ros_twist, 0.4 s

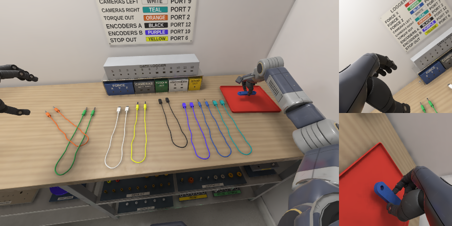R 690 -490 941, 0 -34 -94, 100 2 0, 12, tips 15 28 124, 15 65 126, 7 45 64, -10 42 57, -22 41 52. L 450 359 1152, 64 -11 -76, -75 13 -65, 80, tips 15 1 124, 21 -94 126, 4 -94 125, -13 -94 122, -27 -94 107. Base. Head -5 44. Camera 115 -7 1374, 71 -6 -70, -9 -100 0

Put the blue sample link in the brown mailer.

right_twist: {linear: {x: -0.003, y: -0.003, z: 0.001}, angular: {x: 0.00, y: 0.00, z: 0.00}}
right_gripper: {position: 0.000}
right_thumb: {thumb_x: 0.000, thumb_y: 0.000, thumb_z: 0.000}
right_index: {index_x: 0.000, index_y: 0.000, index_z: 0.000}
right_middle: {middle_x: 0.000, middle_y: 0.000, middle_z: 0.000}
right_ring: {ring_x: 0.000, ring_y: 0.000, ring_z: 0.000}
right_little: {little_x: 0.000, little_y: 0.000, little_z: 0.000}
left_twist: {linear: {x: 0.000, y: 0.000, z: 0.000}, angular: {x: 0.00, y: 0.00, z: 0.00}}
left_gripper: {position: 0.080}
left_thumb: {thumb_x: 0.000, thumb_y: 0.000, thumb_z: 0.000}
left_index: {index_x: 0.000, index_y: 0.000, index_z: 0.000}
left_middle: {middle_x: 0.000, middle_y: 0.000, middle_z: 0.000}
left_ring: {ring_x: 0.000, ring_y: 0.000, ring_z: 0.000}
left_little: {little_x: 0.000, little_y: 0.000, little_z: 0.000}
cmd_vel: {linear: {x: 0.000, y: 0.000}, angular: {z: 0.000}}
head: {pan: 0.00, tilt: 0.00}
